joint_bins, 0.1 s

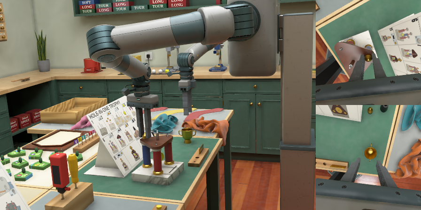R joints 73 61 -104 132 -117 74 -105, 404 -299 168, 0 0 -100, 1 -100 0, 52. L joints 86 30 -116 119 73 -68 167, 469 121 174, -1 0 -100, 96 -28 -1, 24. Torso joints 874. Base. Camera -126 1547 642, 34 -91 -22, -94 -34 -6

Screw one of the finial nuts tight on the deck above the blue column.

128 128 128 128 128 128 128 105 128 128 128 128 128 128 128 0 128 128 128 128
